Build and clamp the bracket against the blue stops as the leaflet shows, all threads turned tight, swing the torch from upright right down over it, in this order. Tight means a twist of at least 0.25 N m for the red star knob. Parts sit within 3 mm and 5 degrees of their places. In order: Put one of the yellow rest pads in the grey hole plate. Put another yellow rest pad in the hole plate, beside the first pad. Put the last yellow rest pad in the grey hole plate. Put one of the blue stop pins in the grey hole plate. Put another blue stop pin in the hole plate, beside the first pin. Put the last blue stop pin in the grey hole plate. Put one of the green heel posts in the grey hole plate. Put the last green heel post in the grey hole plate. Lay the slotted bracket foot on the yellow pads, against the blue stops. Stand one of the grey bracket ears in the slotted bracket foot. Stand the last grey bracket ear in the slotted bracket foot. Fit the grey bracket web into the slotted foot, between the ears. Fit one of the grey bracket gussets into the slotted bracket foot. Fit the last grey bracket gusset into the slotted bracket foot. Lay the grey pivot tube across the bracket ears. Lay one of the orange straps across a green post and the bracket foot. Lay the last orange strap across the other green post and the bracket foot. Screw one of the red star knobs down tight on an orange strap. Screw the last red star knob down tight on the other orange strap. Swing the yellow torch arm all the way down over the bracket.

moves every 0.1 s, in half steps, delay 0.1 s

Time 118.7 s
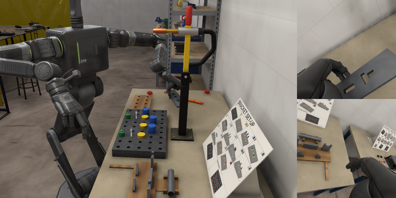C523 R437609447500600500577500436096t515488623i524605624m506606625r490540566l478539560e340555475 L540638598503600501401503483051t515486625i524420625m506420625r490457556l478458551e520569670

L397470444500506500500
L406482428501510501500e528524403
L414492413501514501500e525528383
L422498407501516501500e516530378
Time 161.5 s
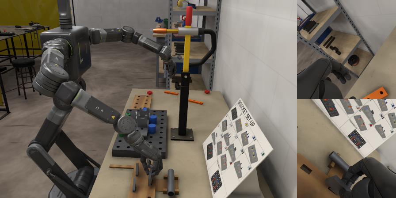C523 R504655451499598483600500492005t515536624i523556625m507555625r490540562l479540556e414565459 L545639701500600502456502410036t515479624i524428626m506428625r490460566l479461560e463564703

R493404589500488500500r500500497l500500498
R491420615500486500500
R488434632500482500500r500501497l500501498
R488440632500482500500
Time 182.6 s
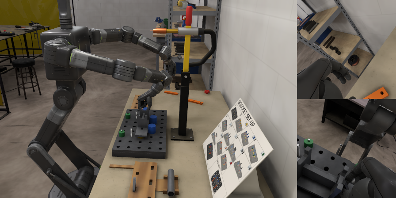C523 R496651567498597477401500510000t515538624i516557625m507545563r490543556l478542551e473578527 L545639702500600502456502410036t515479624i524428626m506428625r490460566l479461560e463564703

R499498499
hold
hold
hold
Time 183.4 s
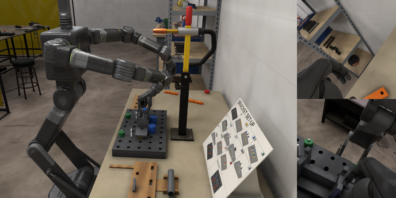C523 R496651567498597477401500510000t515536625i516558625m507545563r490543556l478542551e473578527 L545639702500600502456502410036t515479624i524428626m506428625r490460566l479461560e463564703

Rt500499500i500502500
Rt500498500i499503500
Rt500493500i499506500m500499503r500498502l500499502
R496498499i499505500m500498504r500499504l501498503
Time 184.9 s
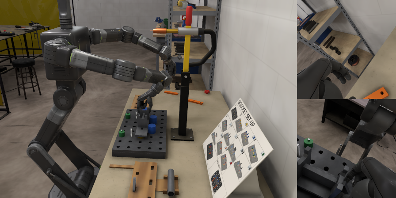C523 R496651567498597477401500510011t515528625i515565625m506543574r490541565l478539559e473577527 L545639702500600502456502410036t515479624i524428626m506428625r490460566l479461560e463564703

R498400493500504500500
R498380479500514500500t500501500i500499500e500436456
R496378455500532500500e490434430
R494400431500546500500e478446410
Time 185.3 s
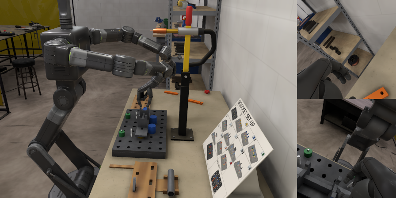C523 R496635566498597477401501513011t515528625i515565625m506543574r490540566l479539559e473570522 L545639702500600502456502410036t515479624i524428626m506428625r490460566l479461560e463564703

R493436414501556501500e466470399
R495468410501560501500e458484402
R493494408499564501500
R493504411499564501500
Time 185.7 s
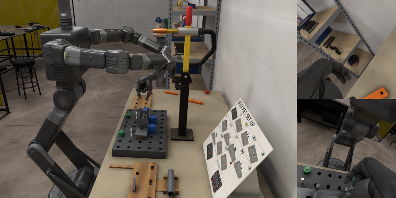C523 R495622551490598480411501545010t515529625i515565625m506543574r490540566l479539559e468562503 L545639702500600502456502410036t515479624i524428626m506428625r490460566l479461560e463564703

R492520413500562500500
R493522411500562500500
R493524408500562500500
R492524407500562500500e432506430
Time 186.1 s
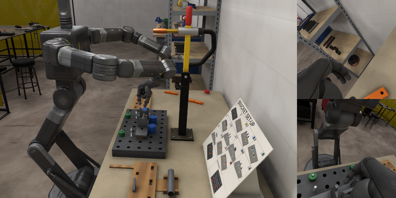C523 R494624535483597485436501577010t515529625i515565625m506543574r490540566l479539559e457564486 L545639702500600502456502410036t515479624i524428626m506428625r490460566l479461560e463563703

R493524408501560499500e433504437
R492524410501562499500e433504442
R493524411500562500500
R492524410500562500500
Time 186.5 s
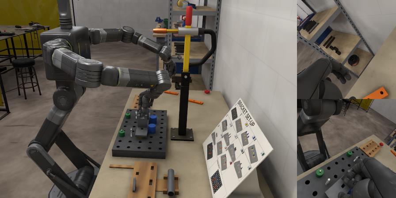C523 R493629518478597493472500596010t515529625i515565625m506543574r490540566l479539559e444565474 L545639701500600502456502410036t515479624i524428626m506428625r490460566l479461560e463564703

R490524411499560499500
R490524411499562499500
R490524411500562500500
R492524410500562500500
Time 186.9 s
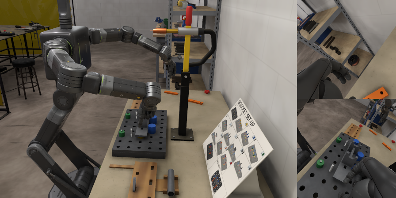C523 R492634502477597502512501599010t515529625i515565625m506543574r490540566l479539559e431567465 L545639701500600502456502410036t515479624i524428626m506428625r490460566l479461560e463564703

R492524410500562500500
R490524411499562499500e443494479
R490524414499560499500
R490524411499562499500
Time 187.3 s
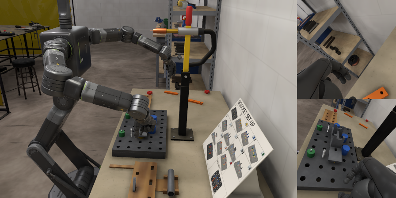C523 R491639485480597511550500586010t515529625i515565625m506543574r490540566l479539559e419567460 L545639701500600502456502410036t515479624i524428626m506428625r490460566l479461560e463564703

R490524411499562499500
R489524413499562499500
R490524414500562500500
R490522414500562500500
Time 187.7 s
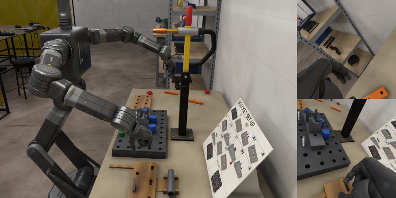C523 R490644466487597518583501555010t515529625i515565625m506543574r490540566l479539559e408567457 L545638701500600502456502410036t515479624i524428626m506428625r490460566l479461560e463564703

R490522414499560499500
R488522417499560499500
R489522418499560499500
R491520428499554499500
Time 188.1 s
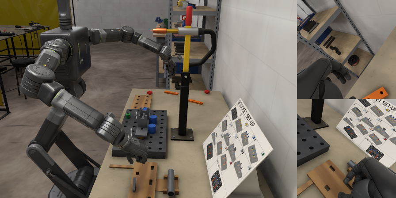C523 R489649450495597522598501518010t515529625i515565625m506543574r490540566l479539559e404567457 L545639701500600502456502410036t515479624i524428626m506428625r490460566l479461560e463564703

R493516444499540499500
R495510462499526499500
R497502483500514500500
hold
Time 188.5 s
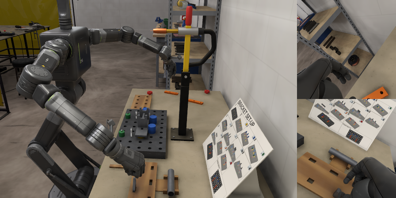C523 R489652440501597523600500495010t515529625i515565625m506543574r490540566l479539559e403568457 L545639701500600502456502410036t515479624i524428626m506428625r490460566l479461560e463564703

hold
hold
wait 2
R499496504
R500496506
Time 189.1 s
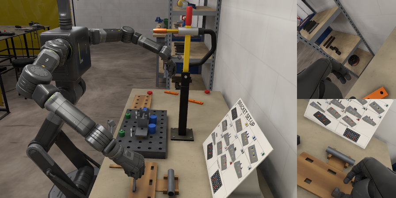C523 R489652440501597523600500492010t515529625i515565625m506543574r490540566l479539559e403568457 L545639701500600502456502410036t515479624i524428626m506428625r490460566l479461560e463564703

hold
R499498504
hold
hold
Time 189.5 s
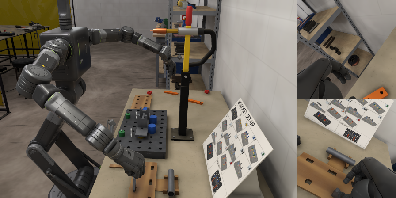C523 R489652440501597523600500492010t515529625i515565625m506543574r490540566l479539559e403567457 L545639701500600502456502410036t515479624i524428626m506428625r490460566l479461560e463564703

R497512500
R496528502
R496542502
R496542502499502499500
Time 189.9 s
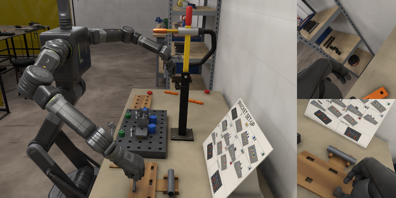C523 R488656440501597523600500492010t515529625i515565625m506543574r490540566l479539559e404568457 L545639701500600502456502410036t515479624i524428626m506428625r490460566l479461560e463564703

R499538501
R497532500t500503500i500497500
R499520501t500505500i500495500
Rt500505500
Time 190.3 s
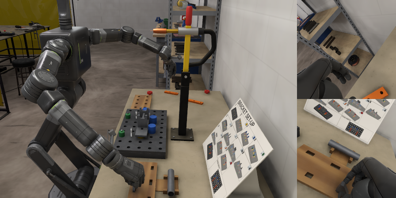C523 R488664440502597522600500491006t515532625i515562626m506543574r490540566l479539559e407573458 L545639701500600502456502410036t515479624i524428626m506428625r490460566l479461560e463564703

Rt500505500i501495500
R497496503t500505500i501495500
Rt500505500i501495500
Rt500501499i500498499
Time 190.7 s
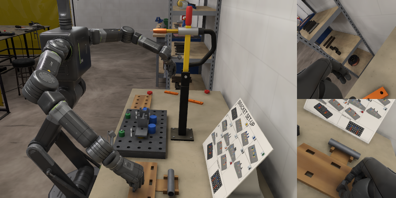C523 R488664440502598522600500491000t515536625i516558626m506543574r490540566l479539559e407573458 L545639701500600502456502410036t515479624i524428626m506428625r490460566l479461560e463564703

Rt501506498i501493498m500500499r500500499l500500499
Rt501511496i501488496m500500497r500500497l500500497
Rt502515495i502486495
R499492501m500500497r500500497
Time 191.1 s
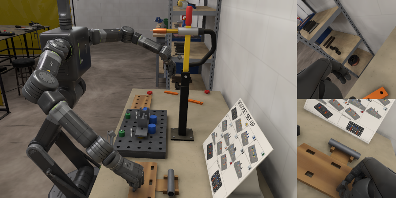C523 R488664440502598522600500491000t515536624i516557626m506543572r490540564l479539557e407573458 L545639701500600502456502410036t515479624i524428626m506428625r490460566l479461560e463564703

R497472503t502516495i503486495m500500497r500500497l501501498
R499450513m500500497l501501498
R501436548m500500497r500500497l501501498
R505440590t502514495m500500497r500500497l500500498
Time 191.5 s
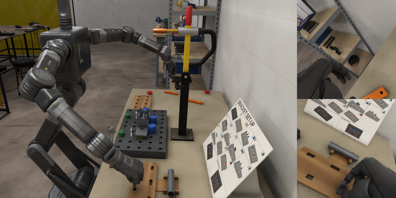C523 R488659441502598522600500491000t515538624i517557626m506544569r490540561l479540555e405570457 L545639701500600502456502410036t515479624i524428626m506428625r490460566l479461560e463564703

R508452626500498500500
R507466638i501485494m500500497r500501497l500500498
R508476643
R508478643m500500497l500501498
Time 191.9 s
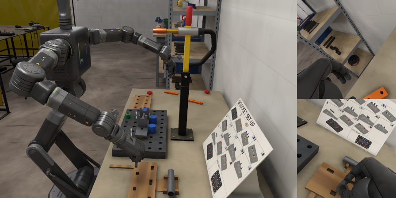C523 R489651464502598522600500492000t515538624i517557626m506544566r490540558l479540553e398565456 L545639701500600502456502410036t515479624i524428626m506428625r490460566l479461560e463564703

R510476647
R510476650m500501498r499501499
R509476651
R509476651
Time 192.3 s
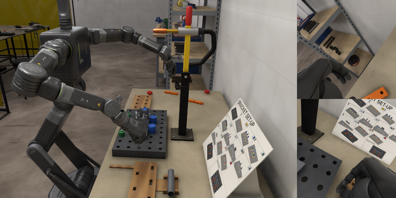C523 R491646495502598522600500492000t515537624i516557626m506545563r490541557l478541551e401566456 L545639701500600502456502410036t515479624i524428626m506428625r490460566l479461560e463564703

R510474650r500502499
R510476650
R510480638
R506490624
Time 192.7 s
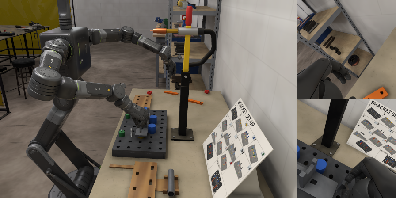C523 R492643519502598522600500492000t515537624i516557626m506545563r490543556l478541551e410570458 L545639701500600502456502410036t515479624i524428626m506428625r490460566l479461560e463564703

R502510585
R500532544e539522517
R497536511
R499518499501498499500
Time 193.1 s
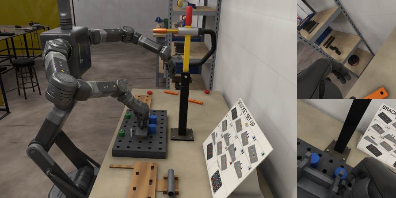C523 R493647534502598522600500492000t515537624i516557626m506545563r490543556l478541551e423577463 L545639702500600502456502410036t515479624i524428626m506428625r490460566l479461560e463564703

hold
hold
R497498500
R499498501500502500500
R500498503500508500500t503514495
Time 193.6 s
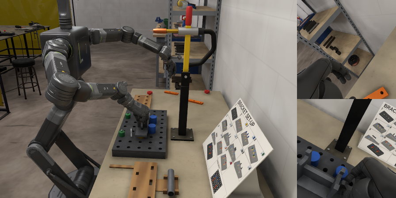C523 R493647534502597522600500493000t515537624i516557626m506545563r490543556l478541551e423577463 L545639702500600502456502410036t515479624i524428626m506428625r490460566l479461560e463564703

R500498503500512500500
R500500503500514500500
R500502503500512500500
R500504503
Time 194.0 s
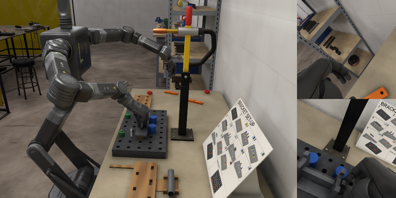C523 R494648534503597522599500486000t515537624i516557626m506545563r490543556l478541551e424578464 L545639702500600502456502410036t515479624i524428626m506428625r490460566l479461560e463564703

R499506501
R497508500
R497508500
R497508500
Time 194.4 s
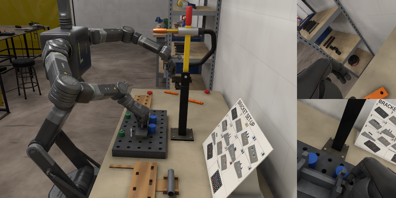C523 R494649534504597522599500483000t515537624i516557626m506545563r490543556l478541551e425579465 L545639701500600502456502410036t515479624i524428626m506428625r490460566l479461560e463564703

R497508500
R497508500
R497506500
hold
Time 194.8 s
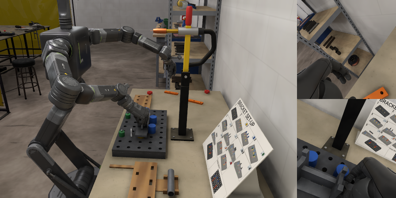C523 R494651534504597522599500484000t515537624i516557626m506545563r490543556l478541551e425580465 L545639701500600502456502410036t515479624i524428626m506428625r490460566l479461560e463564703

hold
Rt502509497i501491497
Rt500502500i500498500
Rt500499500i500501500
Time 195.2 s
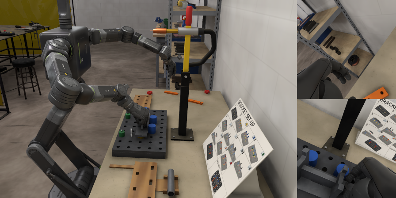C523 R494651534504597522599500484000t515537624i516557626m506545563r490543556l478541551e425580465 L545639702500600502456502410036t515479624i524428626m506428625r490460566l479461560e463564703

Rt500499500i500502500
Rt500498499i500502499
Rt501498500i500503500
Rt500492500i499507500m500499503r500498502l500499502
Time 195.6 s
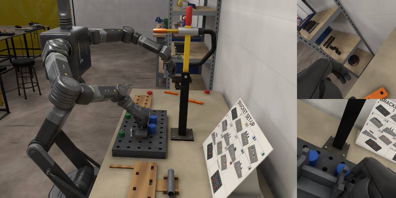C523 R494651534504597522599500484002t515535624i516559625m506545563r490543556l478541551e425580465 L545639702500600502456502410036t515479624i524428626m506428625r490460566l479461560e463564703

Rt500494500m500500504r500499504l500499503
Rm500497506r500497505l501497504
Rm500499507r500499506l501499505
Rm500500504r500500504
